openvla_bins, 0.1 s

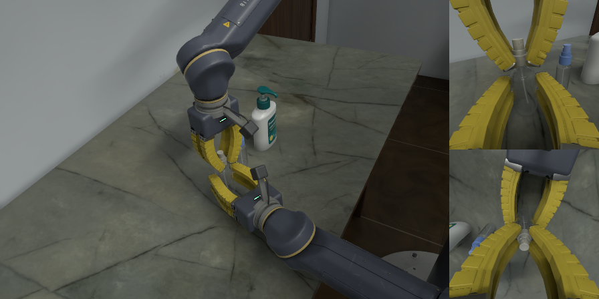R -6 26 797, 12 75 66, -76 49 -42, 11. L -2 61 831, -56 -44 71, 82 -45 36, 36. Camera 1410, -12 -74 -66

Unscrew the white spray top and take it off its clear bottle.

128 128 128 128 128 128 0 128 128 128 128 128 128 8
